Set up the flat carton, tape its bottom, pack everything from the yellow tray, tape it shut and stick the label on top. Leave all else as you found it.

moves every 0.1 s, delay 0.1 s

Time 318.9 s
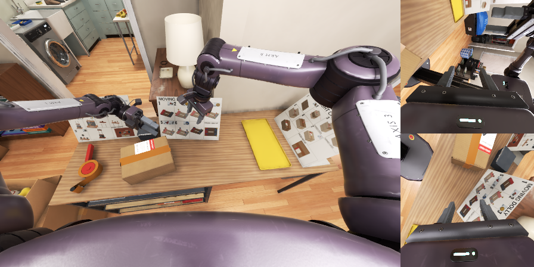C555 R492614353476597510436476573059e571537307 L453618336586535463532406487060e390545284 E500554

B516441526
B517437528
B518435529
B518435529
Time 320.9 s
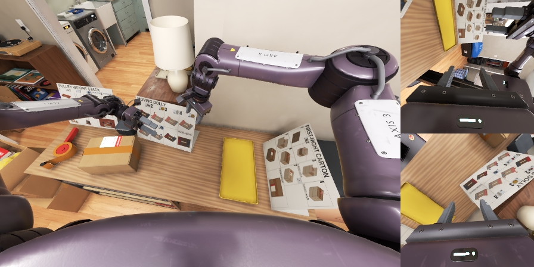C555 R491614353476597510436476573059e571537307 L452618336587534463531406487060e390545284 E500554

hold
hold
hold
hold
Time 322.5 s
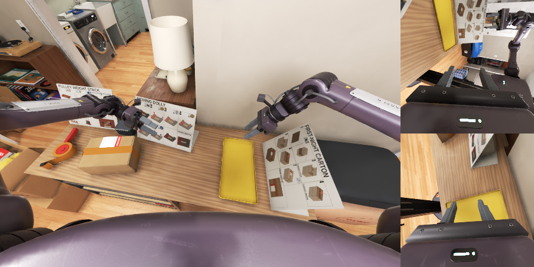C555 R558625337445584504539521590050e625554265 L452618336586534463532406487060e389545284 E500554

R561506483490530507500
R561505484492530507500
R562505483493529506500
R562505481494529506500
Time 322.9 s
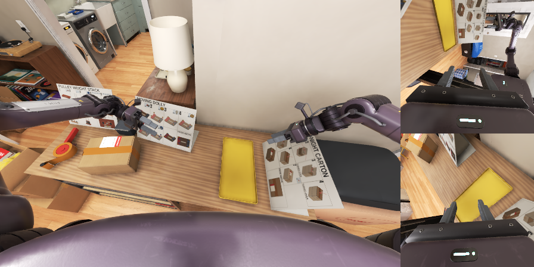C555 R586628331442579519571537560050e631552243 L452618336586534463532406487060e389545284 E500554

R561504480495528505500
R562504479496527504500e500494463
R562503478498527504500e496496464
R561502477498526503500e496496468
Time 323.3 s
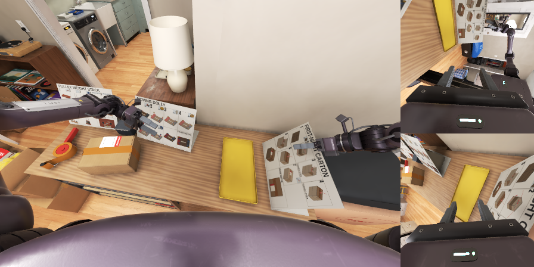C555 R614629322448576539586546523050e631549224 L452618336586534463532406487060e389545284 E500554

R560503475499525502500e494497471
R558505476500524501500
R543510485500519501500
R526513495500513500500
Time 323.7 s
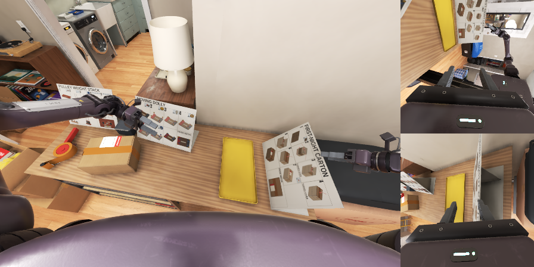C554 R638632314462576554587549492050e629548214 L452618337586535463532406487060e389545285 E500554

R511509500500506499500
hold
hold
R498499499
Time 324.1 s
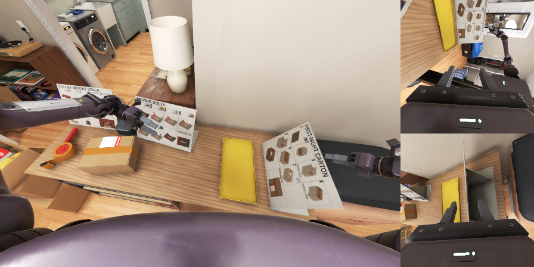C555 R641635313466576555587548488050e629548214 L452618337586534463532406487060e389545285 E500554

R498500499
R496504504
R494510510
R491517514500501500500
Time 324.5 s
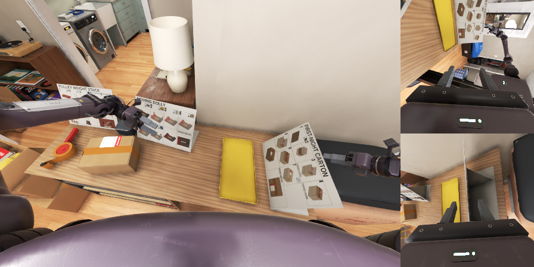C554 R640638316465576555587548488050e630549217 L452618337586535463532406487060e389545285 E500554

R489520516
R491517514
R493513509
R495506503
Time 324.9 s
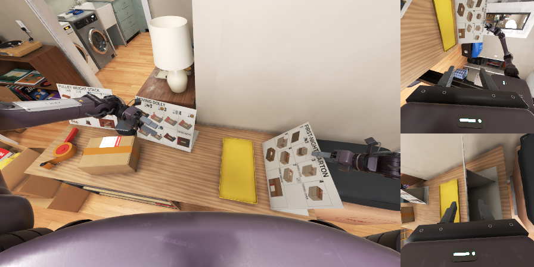C555 R636646322466576555586549487050e631550223 L452618336586535463532406487060e389545284 E500554

hold
hold
hold
hold
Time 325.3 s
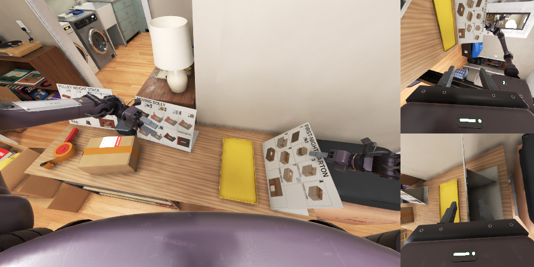C554 R636646322466576556586548487050e631551224 L452618337586535463532406487060e389545285 E500554

hold
R498499500
R497499500
hold
hold
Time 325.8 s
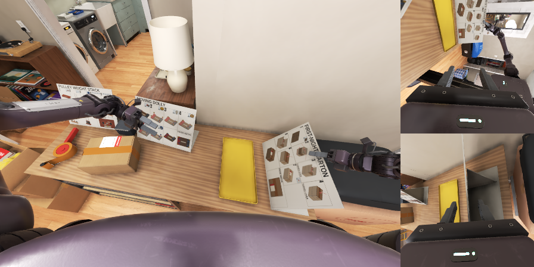C555 R636646322466576556586548487050e631551224 L452618337586535463532406487060e389545285 E500554

R500498498501499500460
R502498498501499500460
R501499498500500500460
R499499499500500500500
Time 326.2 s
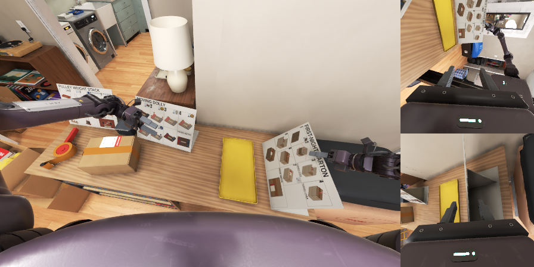C555 R636646322466575556587549488045e631551224 L452618337586535463532406487060e389545285 E500554

R499499499500500500462
hold
hold
R499497499
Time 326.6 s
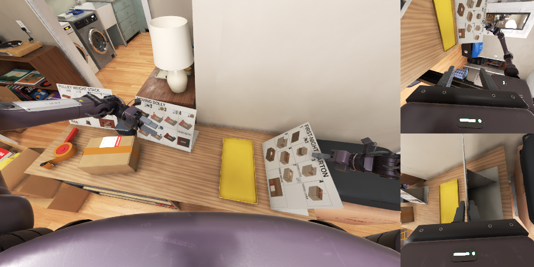C555 R636646322465576556586549488004e631551224 L452618337586535463532406487060e389545285 E500554

R499488499500498499500
R499476499500497498500
R496466498499496498500
R491460497499494499500e498499492
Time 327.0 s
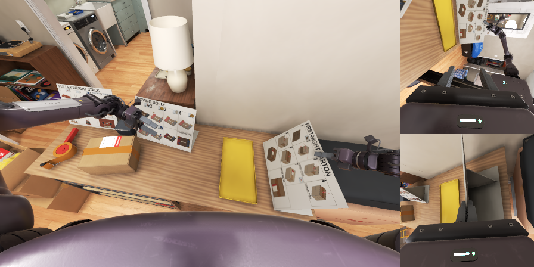C555 R636640322465577554588547490002e630549221 L451618336586535463532406487060e389545284 E500554

R479466498500493499500e499500492
R467477500500493499500e499501495
R458488499499492499500
R456495499499492499500
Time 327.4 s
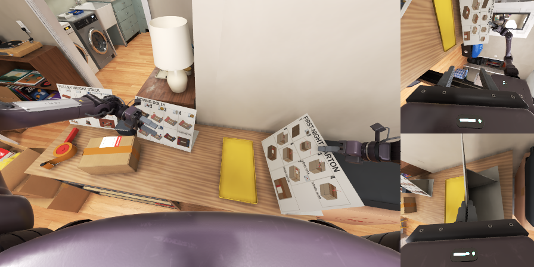C554 R626628322462579548590544498002e630549218 L451618337586534463532406487060e389545285 E500554

R455499498499491499500
R454499497499491499500
R454498497499490498500
R455498498498489499500
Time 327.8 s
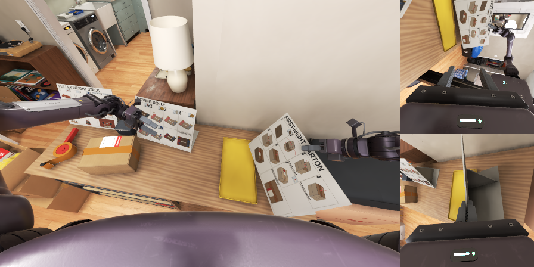C555 R606627321459581541591541510002e630549220 L452618336586534463532406487060e389545285 E500554

R455499498498489500500
R455499498499490499500
R455499497499489499500
R455498497498488500500
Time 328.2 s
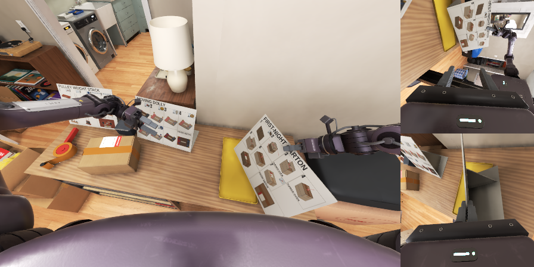C555 R586628320455583532589539524002e631549227 L452618336586534463532406487060e389545284 E500554

R455498498498488500500
R458499498499489500500
R475499498500493500500
R492498498
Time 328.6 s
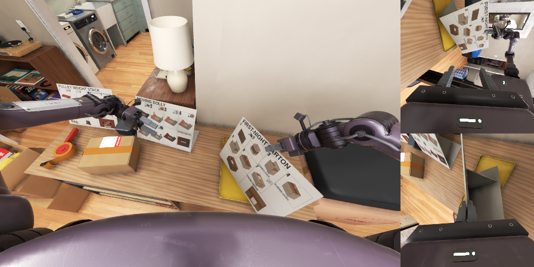C555 R568628320451584522584539538002e632551237 L452618336586534463532406487060e389545284 E500554

R500498498
hold
hold
hold
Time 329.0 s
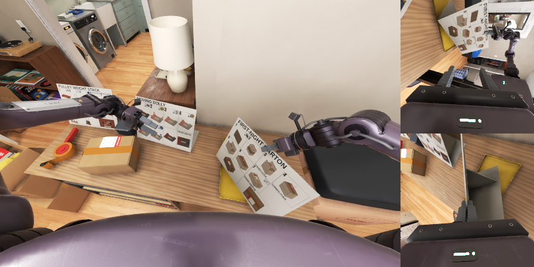C555 R568628320451584522584539538002e632551237 L452618336586535463532406487060e389545284 E500554

R481499499499495500500
R462499498499490500500
R454498497499488500500e496504538
R454498497499487500500e493502540
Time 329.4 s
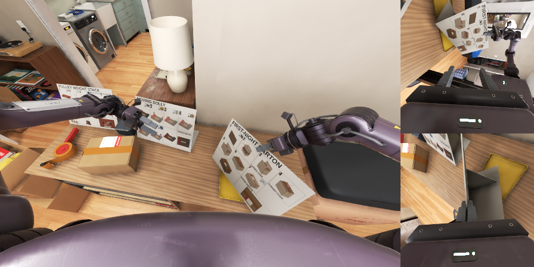C555 R557628319449585516580539546002e631553248 L452618336586535463532406487060e389545285 E500554

R455498497499487501500e490503541
R456498497499488501500e487505541
R456498497499488501500e484504542
R456499497499488502500e481504543
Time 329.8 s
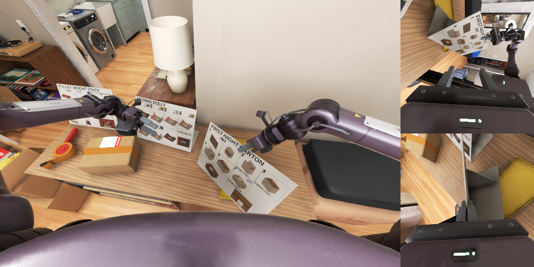C555 R538628318447585505569540560002e625555265 L452619336586534463532406487060e389546284 E500554

R456498498499489502500e479504539
R456498499500489502500e476504539
R457498501500489502500e472505539
R457498503499489503500e469502538
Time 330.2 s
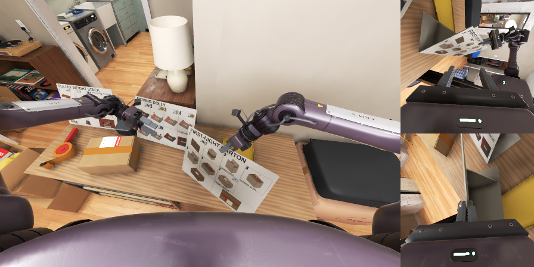C555 R518628318445583494556542571002e615556282 L452618336586534463532406487060e389545284 E500554

R457498504499489503500e466502536
R458498505500490503500
R458498505500491503500
R459498505500491503500 L501499498
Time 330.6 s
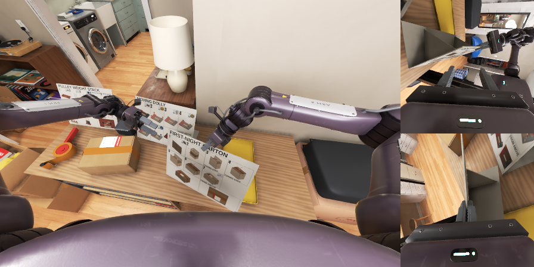C555 R499628320443581484542545579002e600557295 L452618336586534463532406487060e389545284 E500554

R459497505500491503500
R459498505500492503500
R458502503500490504500
R460509501500488505500
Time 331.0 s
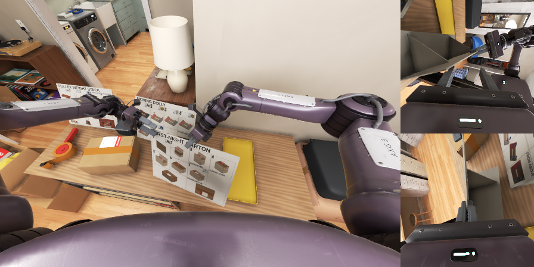C555 R481628324444580478534546582004e583558304 L451618336586535463532406487060e389545284 E500554

R472521500500489505500
R483531497499489506500
R493534494500490505500
R502530497500494502500
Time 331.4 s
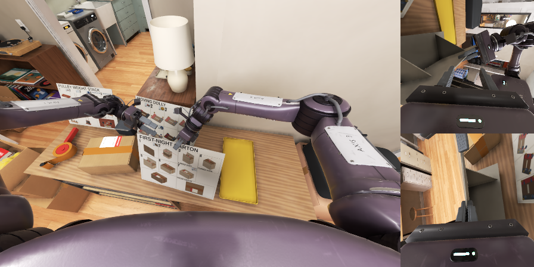C555 R470640324443576470520548585003e572564306 L452618336586535463532406487060e390545284 E500554

R504517498
R503505498
hold
hold
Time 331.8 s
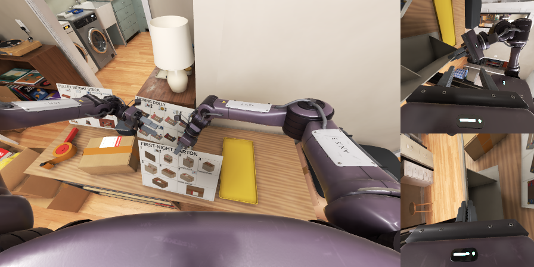C555 R470646324444576467517549586003e570566307 L452619336586534463532406487060e390545284 E500554

R501500499502500501540
R501500499502500501540
R501500499501499501540
R501500499501499501540
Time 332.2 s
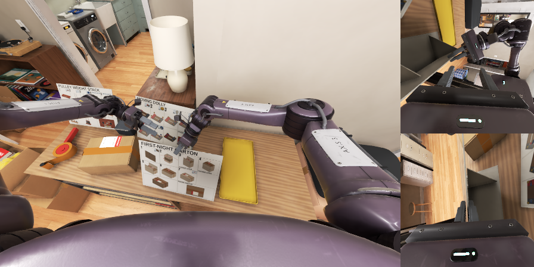C555 R470646324444576468516549586021e569566307 L452618336586534463532406487060e390545284 E500554

R501499499501500501529
hold
hold
hold
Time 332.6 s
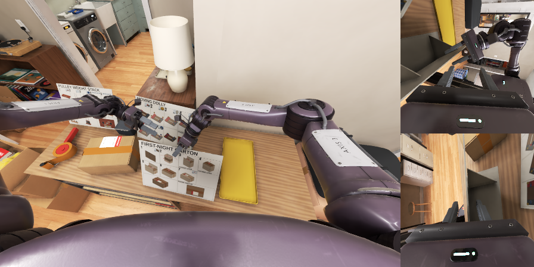C555 R470646324443576468516548586049e570566307 L452618336586534463532406487060e390545284 E500554

hold
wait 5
R502498499
R505493501
R510486504
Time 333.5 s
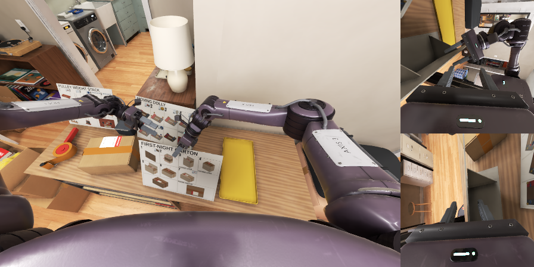C555 R471645325443576468516548586050e571565307 L452618336587534463532406487060e390545284 E500554

R516479507
R520475508
R518477507
R512484505
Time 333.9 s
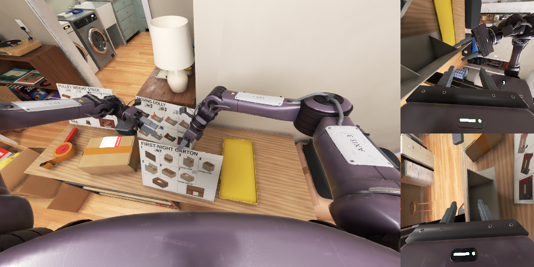C555 R478635329443576468516548586050e577560306 L452618336586534463532406487060e390545284 E500554

R506492502
R502497500
hold
hold
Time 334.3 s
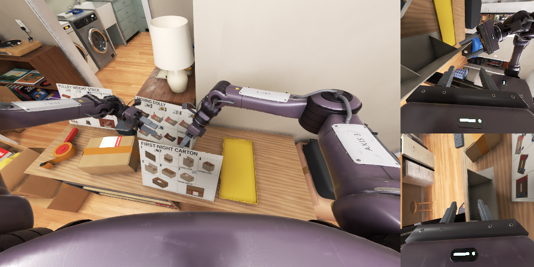C555 R480634330443576468516548586050e578559306 L452618336587534463532406487060e390545284 E500554

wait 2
R502499498
R503500498
R503500498
hold
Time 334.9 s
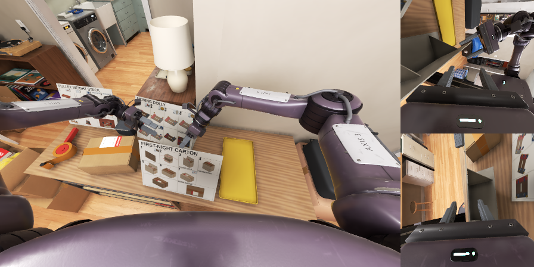C555 R480634329443576468516548586050e578559306 L452618336587534463532406487060e390545284 E500554

hold
R503489499
R504476500
R506464501
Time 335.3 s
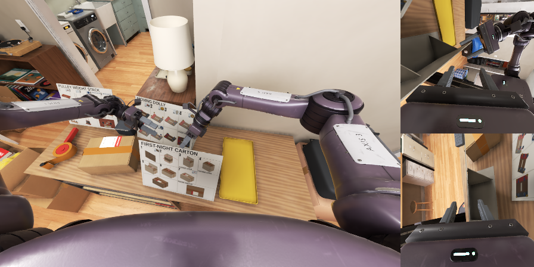C555 R481630329443576468516548586050e579556306 L452618336587534463532406487060e390545284 E500554

R507458501
R506463501
R505472501
R503485500
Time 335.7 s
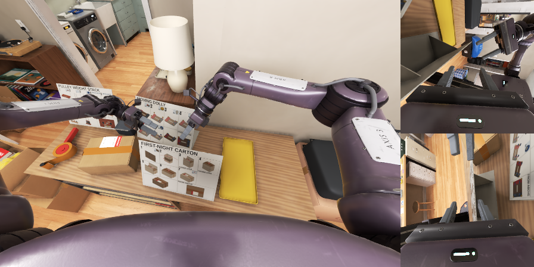C555 R483615331443576468516548586050e582549305 L452618336586534463532406487060e389545284 E500554

R501495499
hold
hold
hold
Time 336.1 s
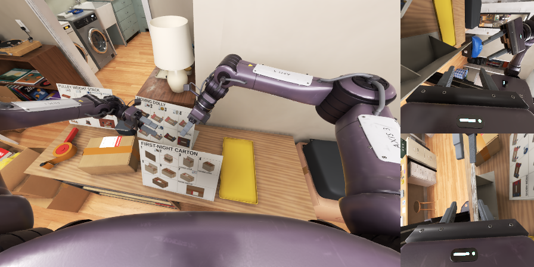C555 R483612331443576468516548586050e582549305 L452619336587534463532406487060e390545284 E500554

hold
hold
hold
hold
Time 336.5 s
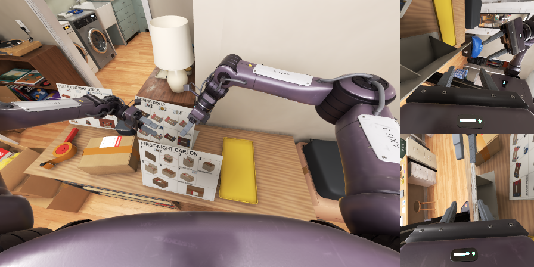C555 R483612331443576468516548586050e582549305 L452618336586534463532406487060e390545284 E500554

hold
hold
hold
hold
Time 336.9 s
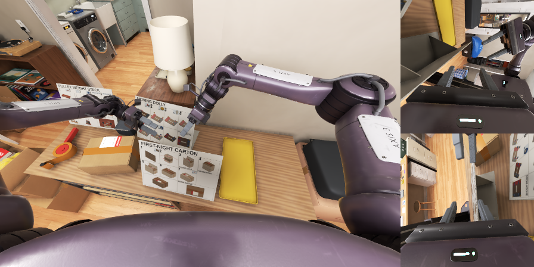C555 R483612331443576468516548586050e582549305 L452618336587534463532406487060e390545284 E500554

done
